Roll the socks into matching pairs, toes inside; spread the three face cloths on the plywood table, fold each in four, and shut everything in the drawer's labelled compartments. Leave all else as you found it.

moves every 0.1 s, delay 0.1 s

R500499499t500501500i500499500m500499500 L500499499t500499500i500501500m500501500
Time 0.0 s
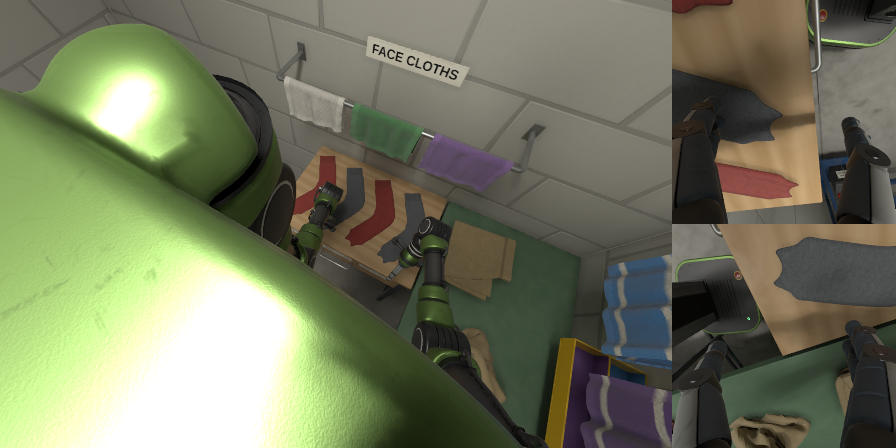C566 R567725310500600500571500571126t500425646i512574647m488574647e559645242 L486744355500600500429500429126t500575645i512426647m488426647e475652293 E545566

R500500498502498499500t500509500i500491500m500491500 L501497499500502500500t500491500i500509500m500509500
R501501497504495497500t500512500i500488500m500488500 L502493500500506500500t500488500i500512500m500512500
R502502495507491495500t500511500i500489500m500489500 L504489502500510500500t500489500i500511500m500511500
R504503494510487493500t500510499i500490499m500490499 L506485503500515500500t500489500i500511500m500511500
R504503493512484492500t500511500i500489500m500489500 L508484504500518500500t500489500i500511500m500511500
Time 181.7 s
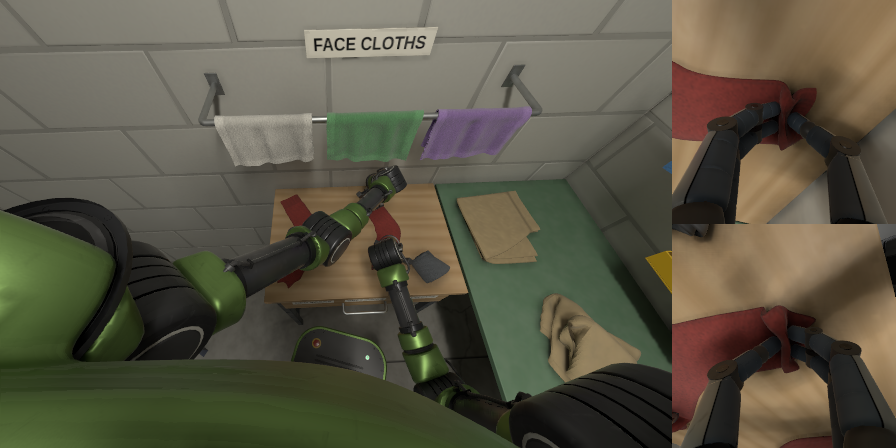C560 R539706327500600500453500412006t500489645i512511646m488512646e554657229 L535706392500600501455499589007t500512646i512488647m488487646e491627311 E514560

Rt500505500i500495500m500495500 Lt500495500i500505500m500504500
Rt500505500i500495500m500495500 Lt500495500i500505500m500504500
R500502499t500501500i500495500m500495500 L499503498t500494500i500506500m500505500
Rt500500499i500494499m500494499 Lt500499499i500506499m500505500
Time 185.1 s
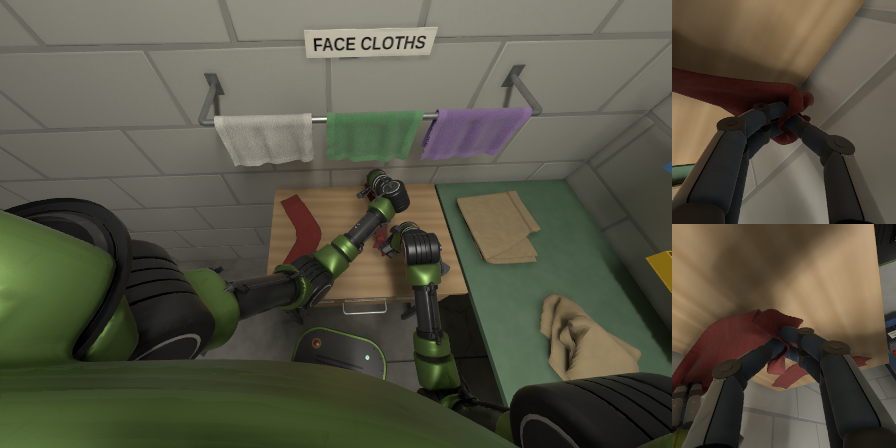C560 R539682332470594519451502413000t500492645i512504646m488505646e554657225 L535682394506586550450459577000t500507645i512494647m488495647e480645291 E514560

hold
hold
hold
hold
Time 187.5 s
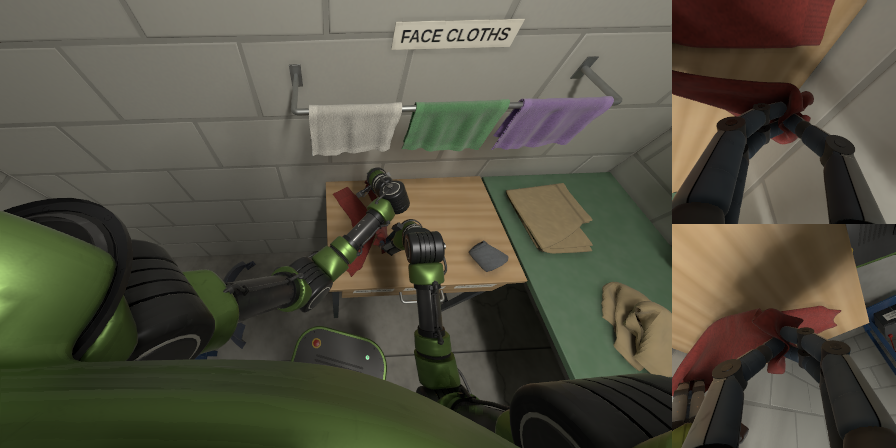C559 R539675336467592521450502413000t500492645i512504646m488505646e554654228 L534675398506583555449455574000t500507645i512494647m488495647e479642293 E514560

hold
hold
hold
hold
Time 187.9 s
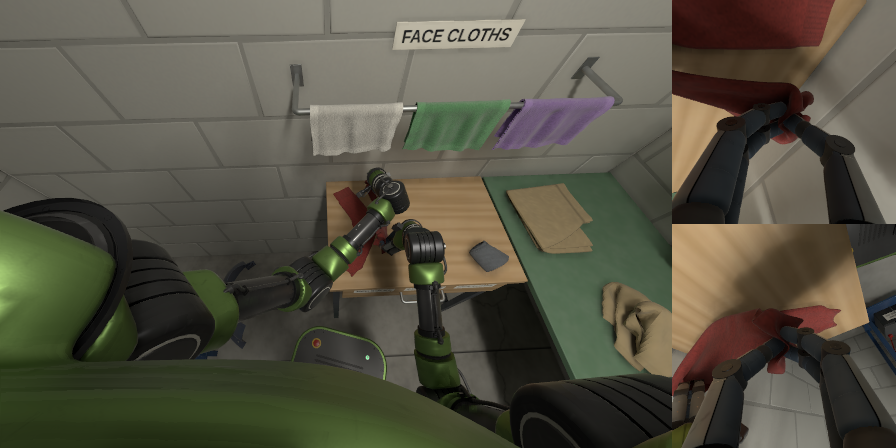C559 R539676336467592521450502413000t500492645i512504646m488505646e555654228 L535676398507583555449455574000t500507645i512494647m488495647e479642293 E514560

hold
R495502500 L495502501499500500500
R490505502499500499500 L491505503497500500500
R485509503 L485509505494501500500
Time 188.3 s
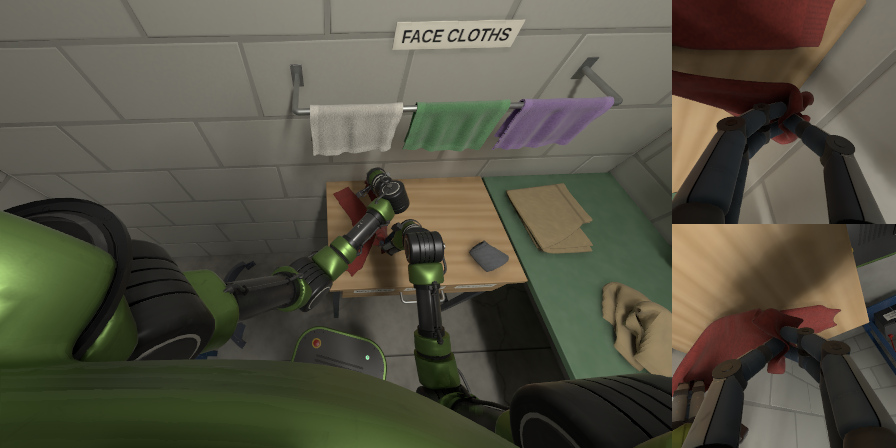C559 R539676336467592521450502413000t500492645i512504646m488505646e555654228 L535676398507583555449456574000t500507645i512494647m488495647e479642293 E514560

R481512504498500499500 L482511506493501499500
R479514503498499499500 L479512505492501499500
R478514502498499499500 L479513504492501499500
R479514500498499498500 L480513502491501500500
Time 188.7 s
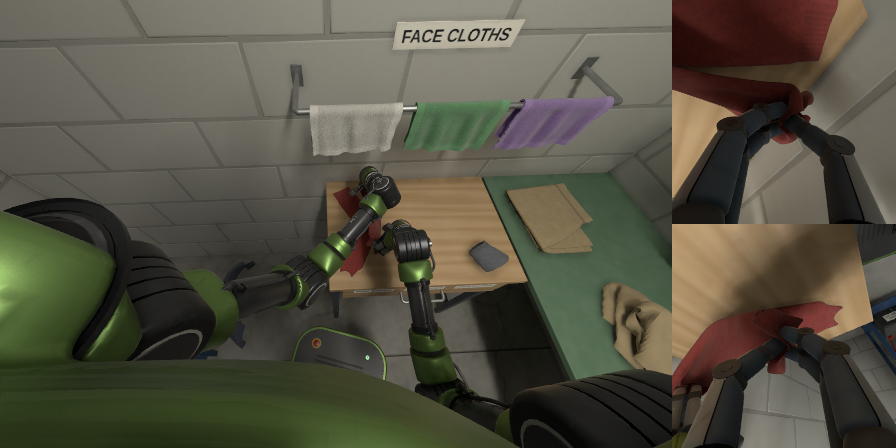C559 R534680337468593519451501413000t500492645i512504646m488505646e555654230 L529679400507587548450462577000t500507645i512494647m488495647e477642294 E514560

R480514499498500498500 L481513501491501500500
R481514498498500497500 L481513500491501500500
R482514498498499497500 L482513500491501500500
R483514498497499497500 L483514500491501500500
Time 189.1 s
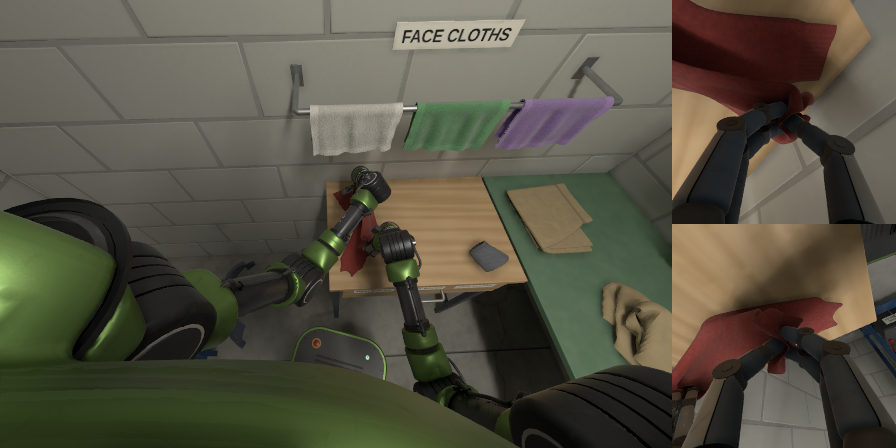C559 R526685337471594516451500413000t500492645i512504646m488505646e555654232 L522685400508592538451471582000t500507645i512494647m488495647e475642296 E514560

R483514499497499497500 L484514500490501499500
R484515499497499497500 L485515500490501499500
R485516498497499496500 L485515500489501500500
R486517498496499495500 L486516500488501501500
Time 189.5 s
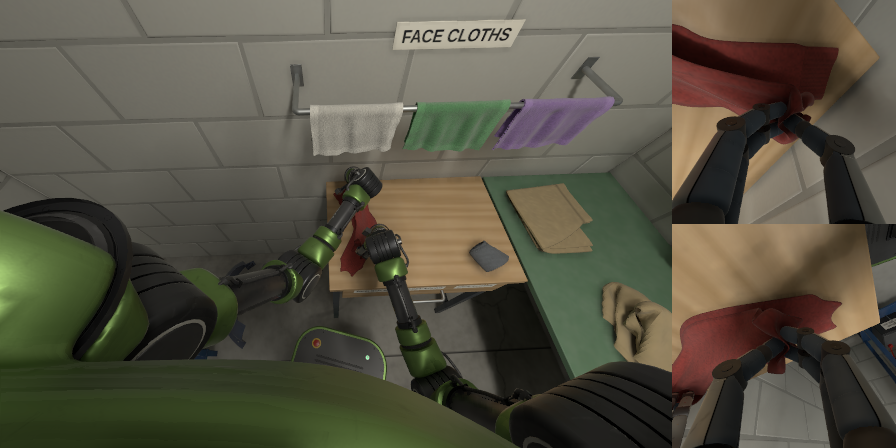C559 R522690337474596513452499412000t500492645i512504646m488505646e554654234 L518689400509596528451480585000t500507645i512494647m488495647e473642298 E514560

R487517498496499494500 L487516501488502501500
R489517499496499494500 L490517501488502501500
R492516499496499494500 L492516501489501501500
R494513499497499495500 L495514500489501501500
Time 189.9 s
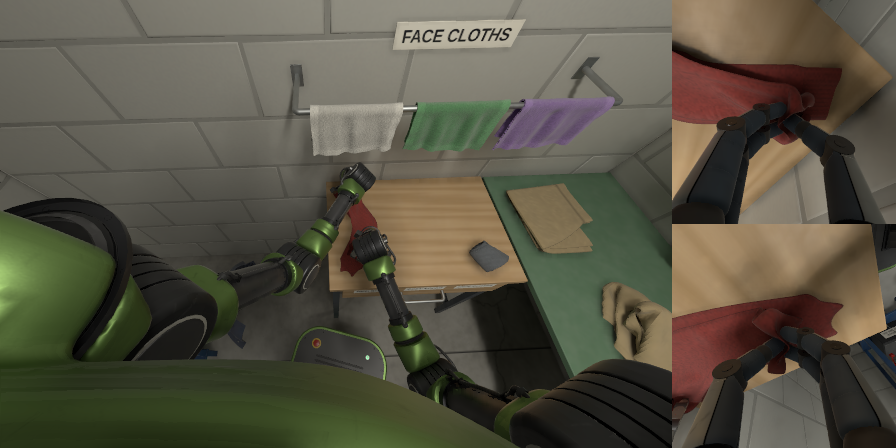C559 R517696337481598507453498412000t500492645i512504646m488505646e553654238 L513696400508599513453493588000t500507645i512494647m488495647e473640302 E514560

R496510499498500495500 L496511500491501501500
R497508498499500496500 L498508499493500501500
R499506499499500497500 L499505499495500501500
hold
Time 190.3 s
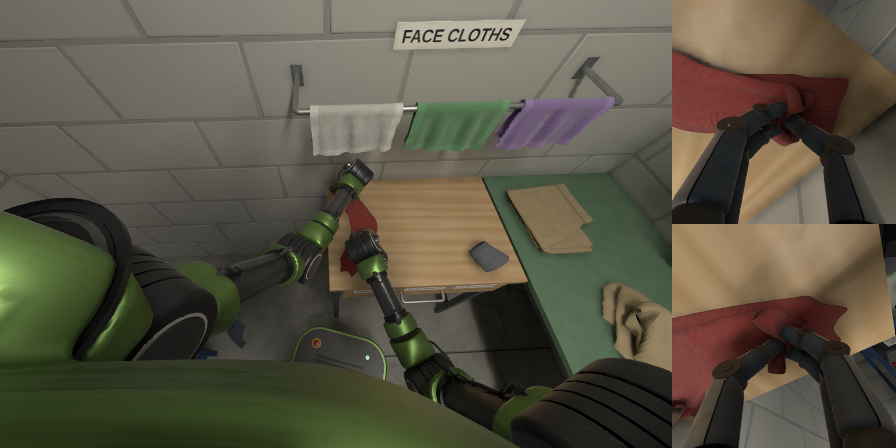C559 R516700337486599505453498412000t500492645i512504646m488505646e551653240 L512700400508600503454500589000t500507645i512494647m488495647e474637307 E514560

R500501499500500499500 L500501499498500500500
L500500499
hold
hold
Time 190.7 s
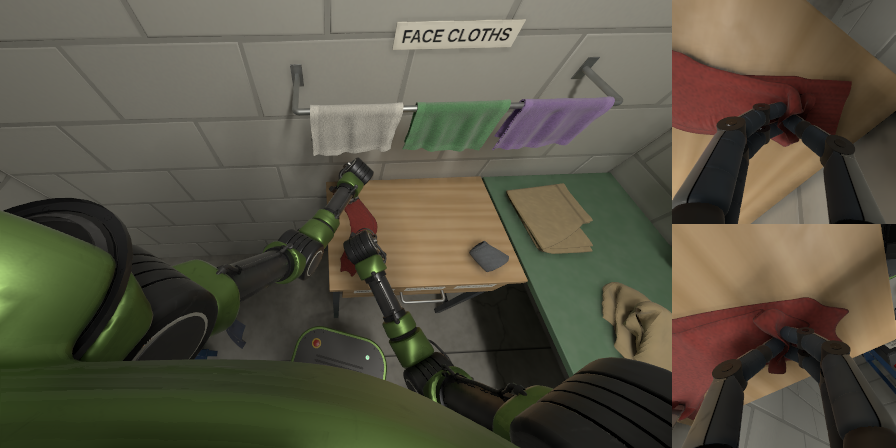C559 R516701337487599505453498411000t500492645i512504646m488505646e551653240 L512701400507600500454503589000t500507645i512494647m488495647e475635309 E514560

R499500498t500526485m500480489 L499499500m500520489
R498500497500500499500t500515491i500490494m500490494 L498500501t500485490i500511493m500510493
R498500496499500499500t500494498i500510499m500510499 L498500502t500507499i500491499m500490499
R498500496499500498500t500479500i500524500m500523500 L498500502t500522501i500480500m500480500
R498500496t500475501i500524501m500524501 L498499503t500526502i500476501m500476501
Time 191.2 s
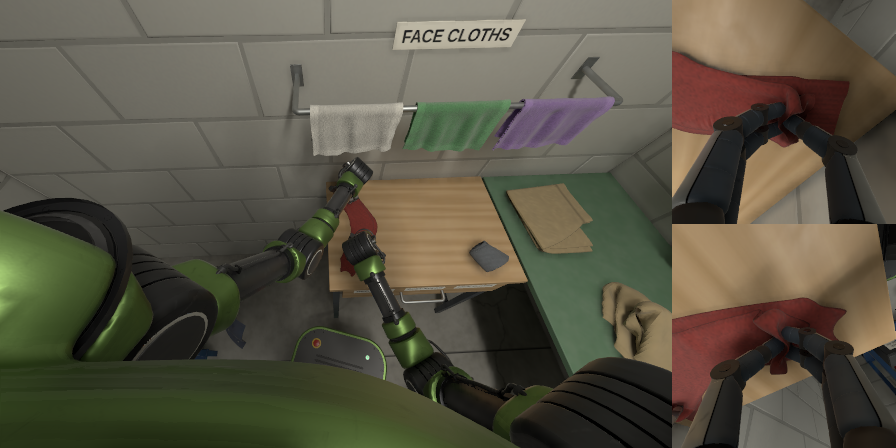C559 R515701336488599504453498412000t500491643i512508645m488508645e551653240 L512701401507600500454503589000t500509643i512492645m488492645e475635309 E514560

R498500496i500520501m500520501 L498499503i500480501m500480501
R498500496499500499500t500491500i500509500m500509500 L498499503t500509500i500490500m500489500
R498500496t500498500i500503500m500503500 L498499502t500502500m500496500
R498500496499500499500 L498499502
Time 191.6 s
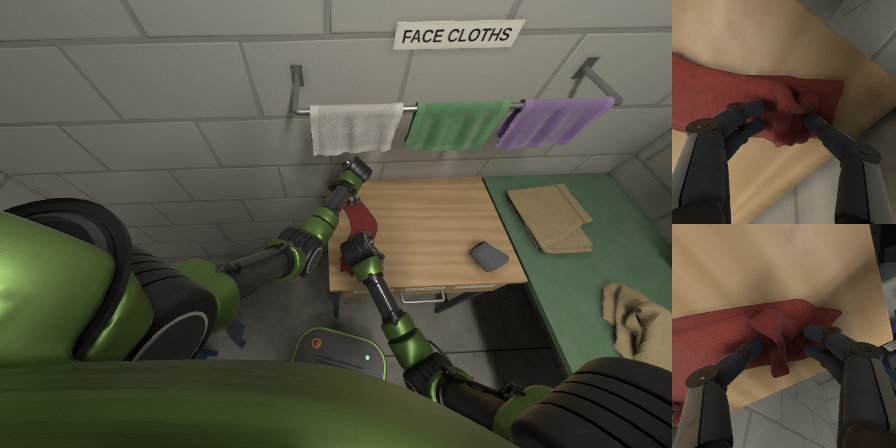C559 R515701335490599503453498412045t500468645i512530647m488530646e551653240 L511701402507600500454503589045t500532646i512470647m488470646e475634310 E514560

R498500496 L498500502t500499500
R498500496500500499500 L499500503
R498500496500500498500 L499500502
R498500496 L498499502
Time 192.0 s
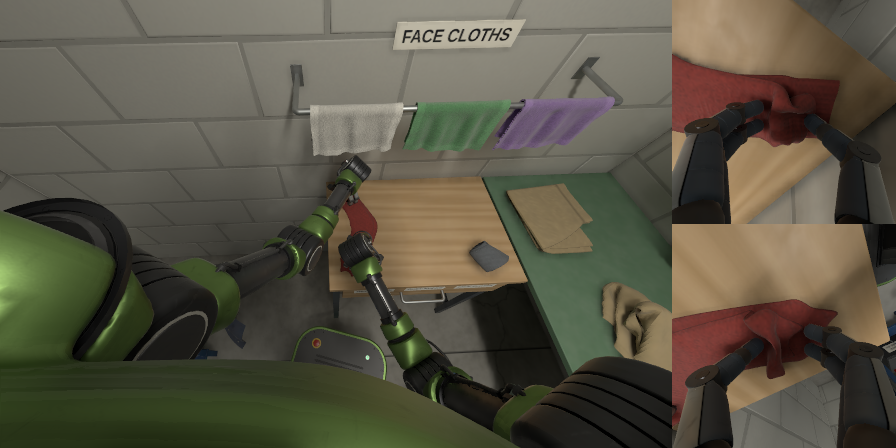C559 R514701334491600503453498412045t500468645i512530647m488530646e551653240 L511701403507600500454503589044t500531646i512470647m488470646e475634311 E514560

R498500496499500499500 L498499502
R497500496499500499500 L498499502
L498500502
R498499497
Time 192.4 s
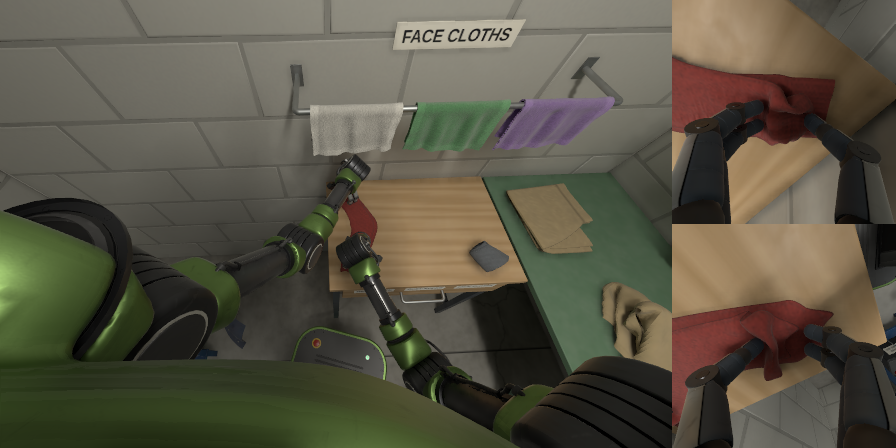C559 R514701333492600502453498412045t500468645i512530647m488530646e551653240 L510701404507600500454503589044t500531646i512470647m488470646e475633312 E514560

hold
hold
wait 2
R499500497500499499500 L499499501
R497500494 L498499503
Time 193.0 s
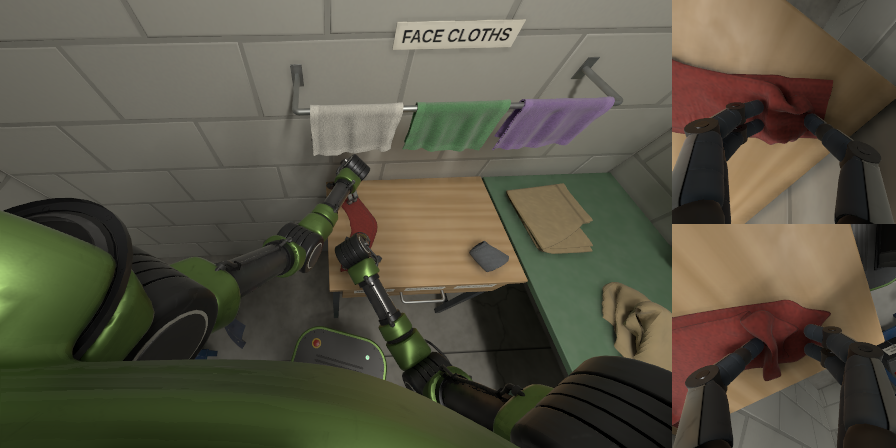C559 R513701332493600502453498412045t500468645i512530647m488530646e551653240 L510701405507600500454503589044t500531646i512470647m488470646e475633313 E514560

R496500490499500499500 L496499506500500501500
R494500487499500499500 L495498508
R494500486 L495498509
R493500485499500499500 L494499508501501501500
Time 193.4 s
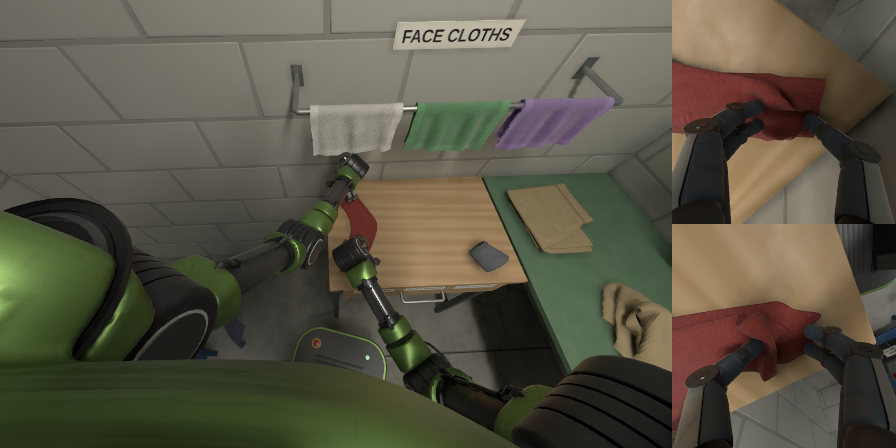C559 R512701330494600501454498411045t500468645i512530647m488530646e551653239 L509701406506600500454503589044t500531646i512469647m488470646e475631314 E514560

R493500485499500498500 L494499509501501502500
R493500485 L495499509i500501500
R493500486t500501500 L495499509
R495500487499500499500t500502501 L495500507500500501500
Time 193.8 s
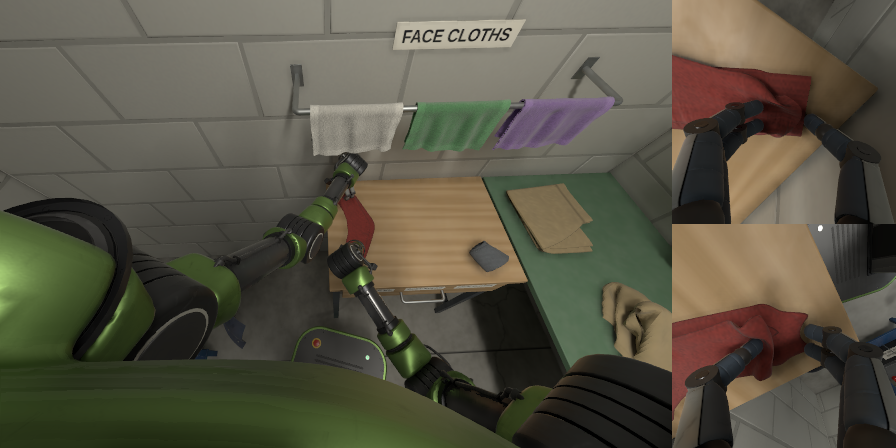C559 R510702325496600500454498411045t500468645i512530647m488530646e552654238 L507701410505600501454502589044t500531646i512469647m488470646e475629317 E514560

R495500489 L496499506
R496500491 L497499504
hold
hold
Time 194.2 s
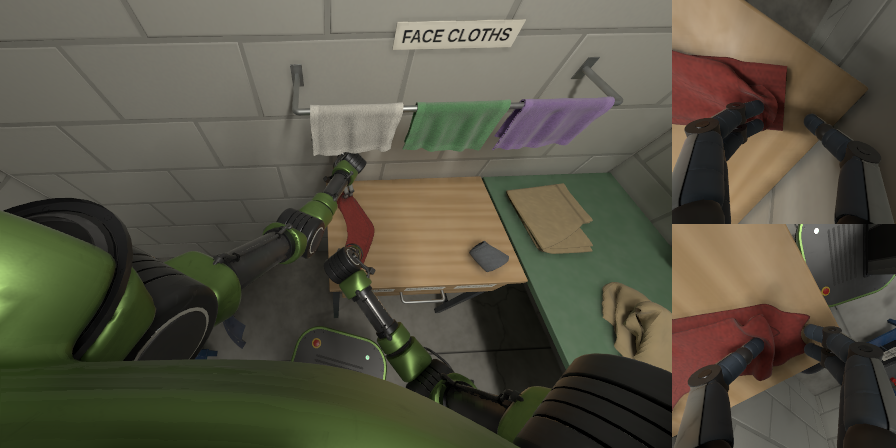C559 R508702321497600500454498411044t500469646i512530647m488530646e552654236 L506701412504600500454502589044t500531646i512470647m488470646e475627320 E514560

hold
Rt500501499
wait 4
L500498499
hold
hold
hold
R501496501500499501500t500502500i500498500m500498500 L499495497504499499500t500508500i500492500m500492500
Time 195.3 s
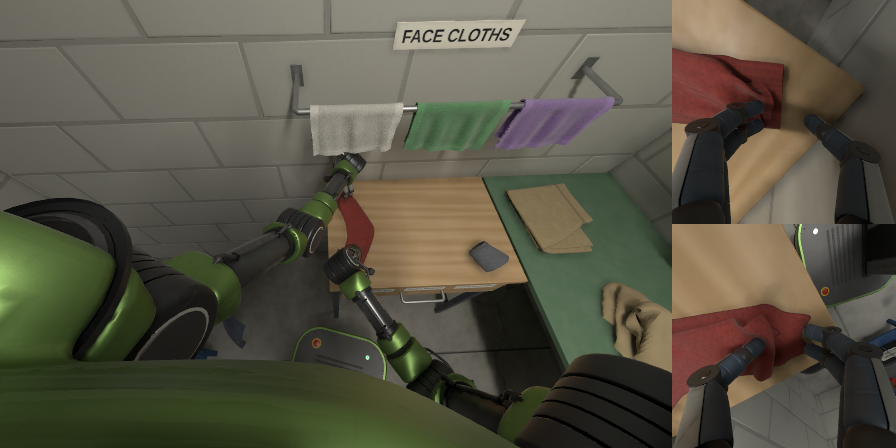C559 R508702321497600499454498411044t500469645i512530647m488530646e553654236 L506701412504600500454502589044t500531646i512470647m488470646e475627320 E514560

R502493503500499502500t500511497i500491498m500492498 L497490493508499497500t500513500i500487500m500487500
R504489506500500504500t500503500i500498500m500498500 L492485486513498495500
R505487508500500505500t500512497i500490498m500491498 L488480480516498494500
R506486511500500506500t500497502i500501501m500501501 L483480474516499496500
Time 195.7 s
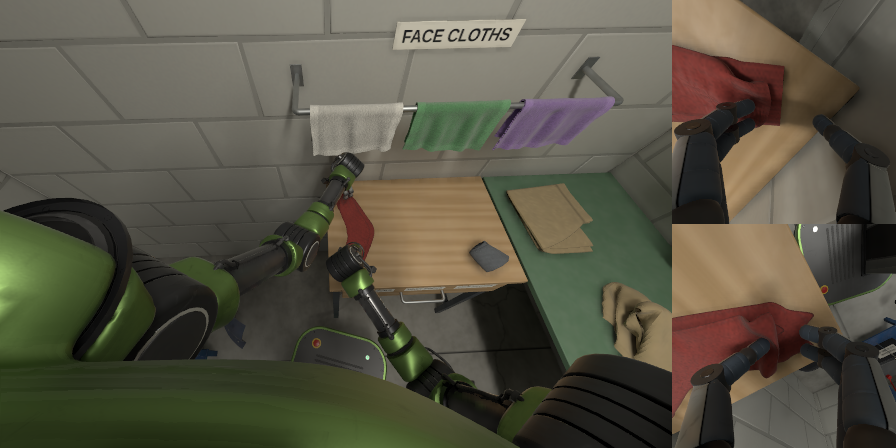C559 R508700322494600499455497411032t500476644i512525646m488525645e552654236 L505699411507599508453496588064t500541646i512460647m488460647e472633313 E514560

R507487512501500506500 L478481469514501498500
R508488514501500506500t500494502 L470484462512502502500
R509489515500500506500 L464486456510503504500
R510490516500500506500 L460488449509503506500
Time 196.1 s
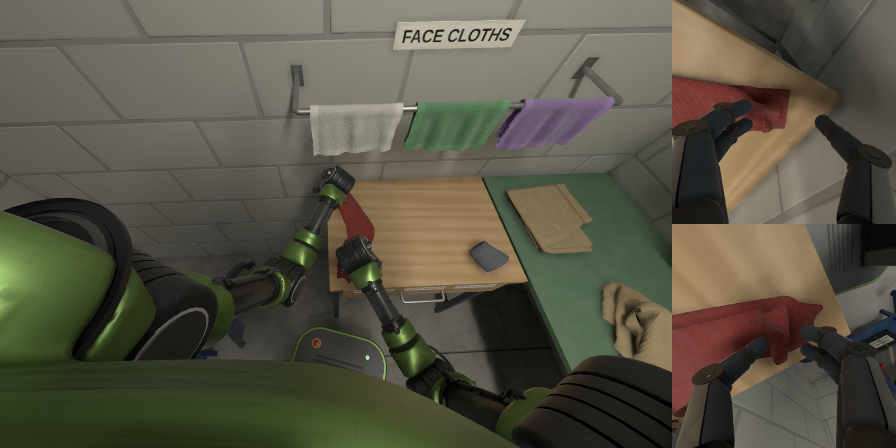C559 R511695327487599500455494411035t500473646i512525647m488526646e552654237 L497692401509596526454481587069t500544646i512457647m488457646e464645295 E514560

R510491516500500506500 L460489445509504507500
R510493516500500505500 L466491442509504507500
R509494516500500505500 L474492441510504507500
R509497516500500504500 L485494440512505507500
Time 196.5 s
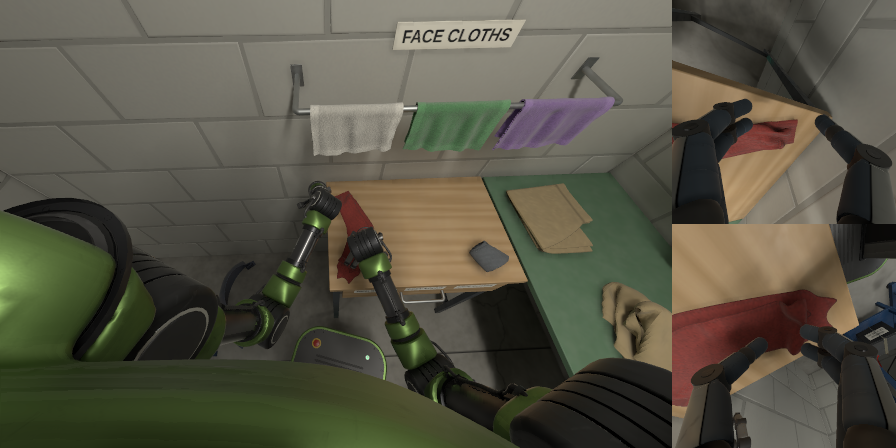C559 R514693333480598499456490411036t500473646i512526647m488526646e552653240 L484688383504593536459469586069t500544646i512457647m488457646e454653273 E514560

R508498516 L493496440515507506500
R507500516500501502500 L498497438516508506500
R506500516 L499498436517509506500
R505500516500500502500 L501499435517509506500
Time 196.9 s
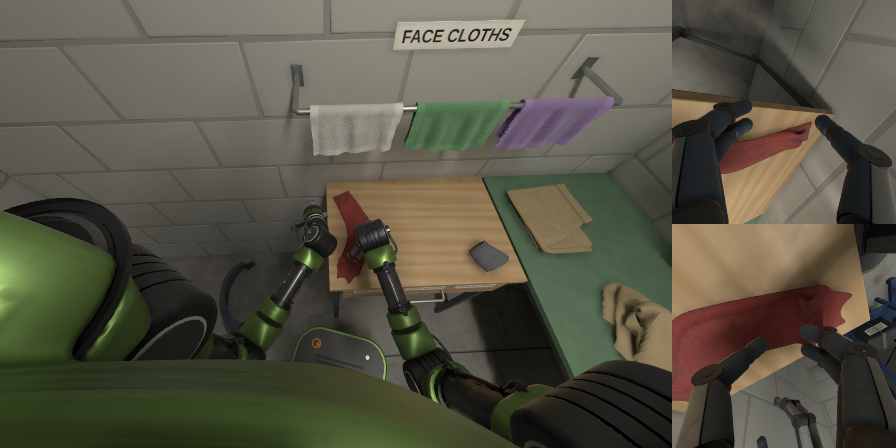C559 R517692338477597499455488411036t500473646i512526647m488526646e551653243 L481687363500586551468452582069t500544646i512457647m488457646e442653251 E514560

R505500515 L501500435517509505500
R504501512 L502500437517510505500
R503501510 L504500440517510505500
R501502508501500498500 L509501442517511506500
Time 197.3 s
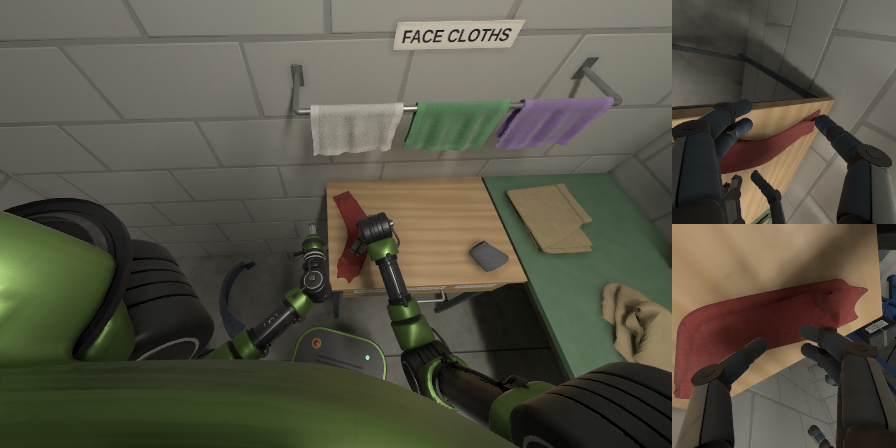C559 R518693344475597498456487411036t500473646i512526647m488526646e550653248 L482686343501575567480435573069t500544646i512457647m488457646e422647237 E514560

R501504506501500496500 L515502444517512506500
R500505505501500495500 L522503446517513506500
R500505505501500495500 L527504448517513506500
R500506504500500495500 L530505451516513507500
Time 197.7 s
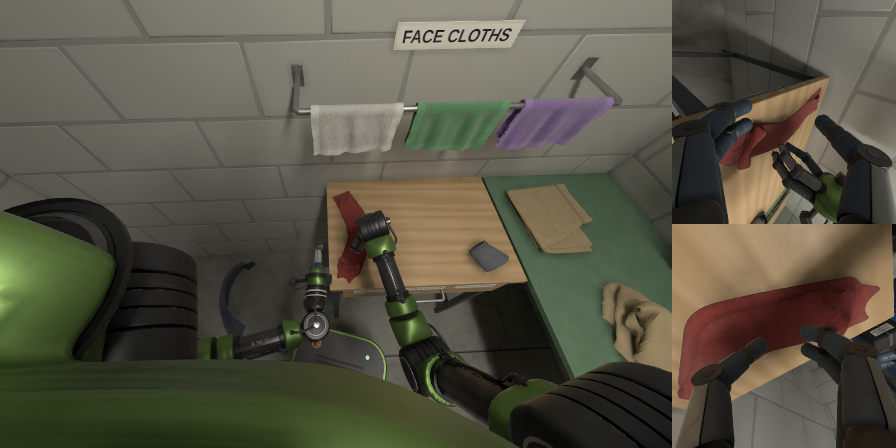C559 R519694346479598499455490411036t500473646i512526647m488526646e550652250 L487687325507560580495421561069t500544646i512457647m488457646e405643248 E514560

R501506502500500495500 L531506455516513506500
R501506501500500494500 L530508459514513504500
R500506500501500494500 L529511462512512501500
R499506500501500494500 L528516465510512499500
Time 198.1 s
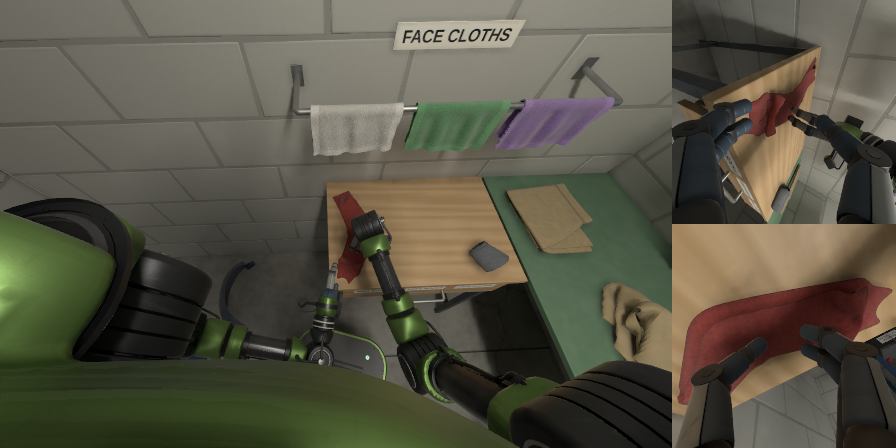C559 R519696347485599499455493411036t500473646i512526647m488526646e548652251 L497688310517545588508411545069t500544646i512457647m488457646e408645266 E514560

R499506499501500494500 L528520469509512498500
R500505499500500494500 L526522475509513498500
R500504499500500494500 L525523482509513498500
R500504499500500495500 L521522490507510498500
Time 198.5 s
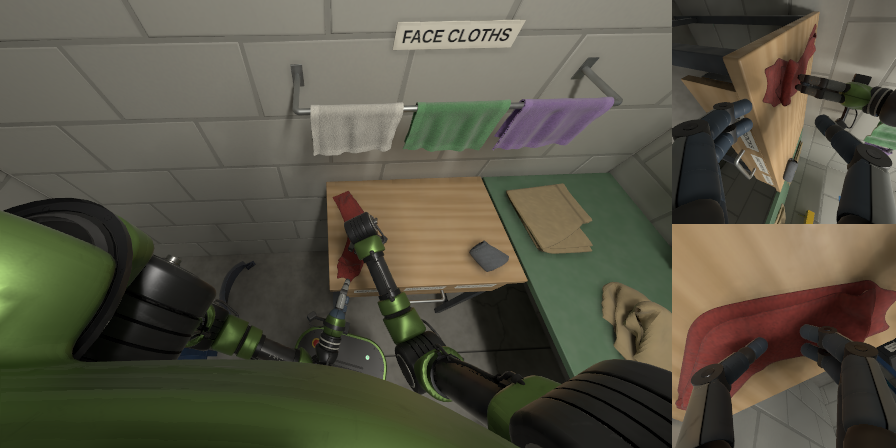C559 R519698347491600500455496411036t500473646i512526647m488526646e547652252 L506694301528536589511407534069t500544646i512457647m488457646e418648272 E514560

R500504499500500496500 L518521496505507498500
R500503500501500496500 L515519502504504499500
R499502499501500496500 L512518505503503499500
L509515506502502499500
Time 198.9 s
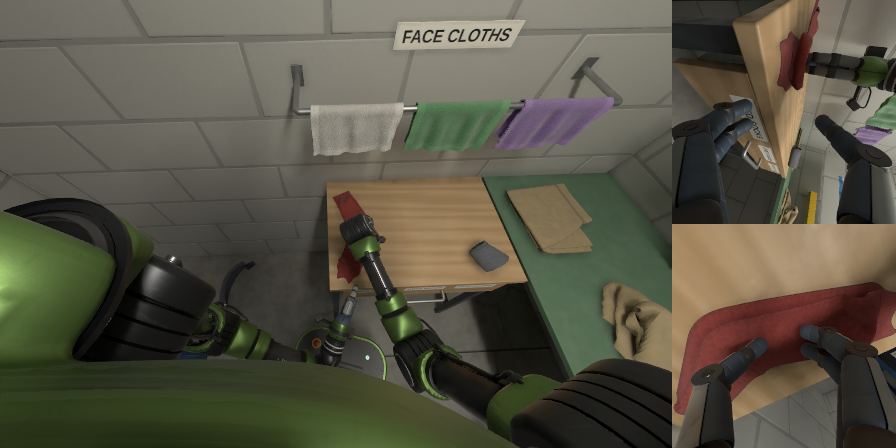C559 R519700347497600500454498411036t500473646i512526647m488526646e547651253 L512701299537528588511404526069t500544646i512457647m488457646e424650269 E514560

R500501499500500498500 L506511506502502499500
L503506504
L501503502
hold
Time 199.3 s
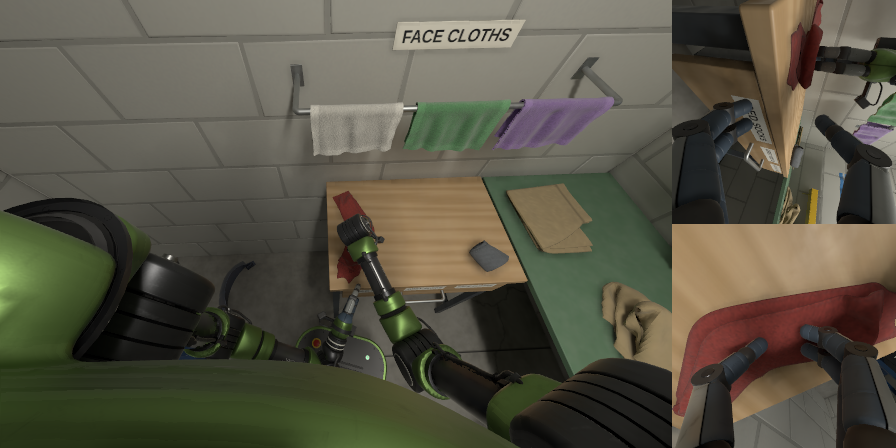C559 R519700347500600500454500411036t500473646i512526647m488526646e546651253 L515705302540526588511403523069t500544646i512457647m488457646e428651266 E514560

R500499499
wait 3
R500500499
R500501499
R501502499
R501502499
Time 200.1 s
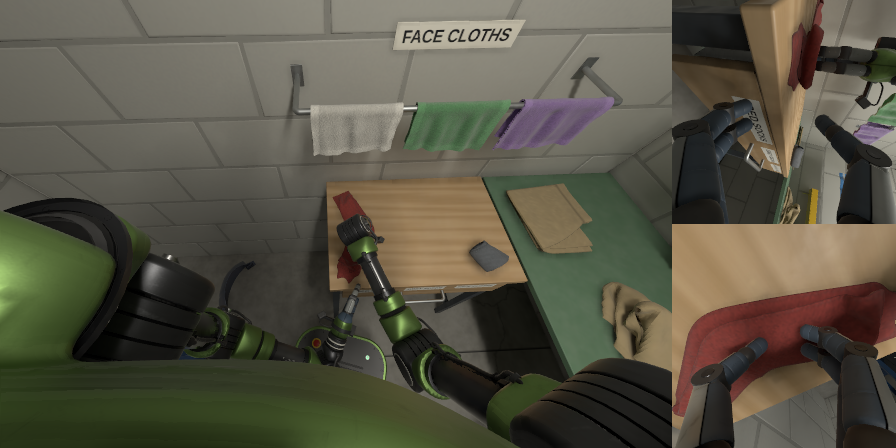C559 R518700347500600500454500411036t500473646i512526647m488526646e546651253 L515705302540526588511403523069t500544646i512457647m488457646e428652266 E514560

R501502499
R500502499
R500502499
R500502498
